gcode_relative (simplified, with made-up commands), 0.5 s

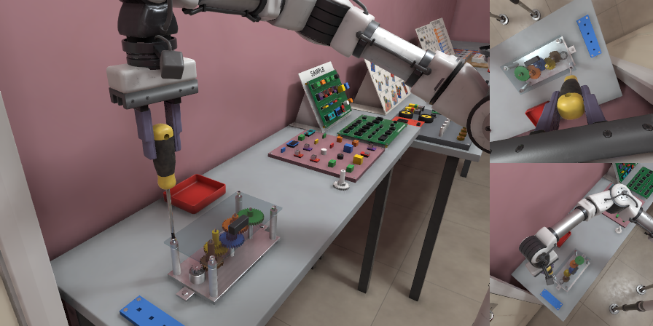R 492 500 1054, -1 -1 -100, -12 99 -1, 31. Base. Camera 12 692 1275, 73 -52 -44, -58 -82 1

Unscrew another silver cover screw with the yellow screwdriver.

G91 G1 X-1.0 Y1.3 Z0.2 A0.7 B0.7 C62.6 S21.6
